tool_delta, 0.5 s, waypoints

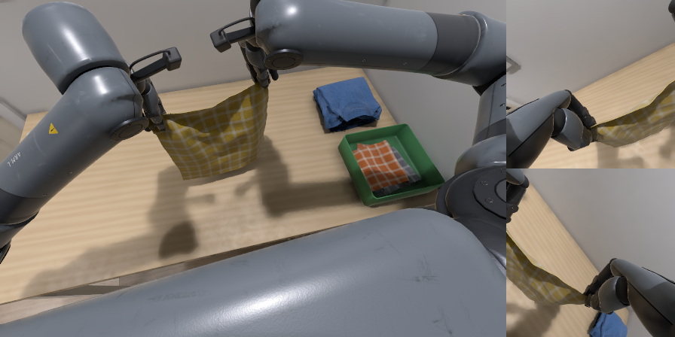R 18 339 377, 21 97 -11, -37 18 91, 0, tips 15 44 123, 24 51 125, 6 51 126, -13 47 121. L -185 369 298, 14 98 -13, 41 -18 -89, 0, tips 14 -39 124, 24 -50 125, 6 -50 125, -13 -47 121. Base. Camera 667, 0 89 46, 100 0 0

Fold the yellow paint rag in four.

R499494509502501499501t506527487i498482492m500488494r500500500 L499507505496493507500t506471487i499518492m500510494r499500500 B500500500
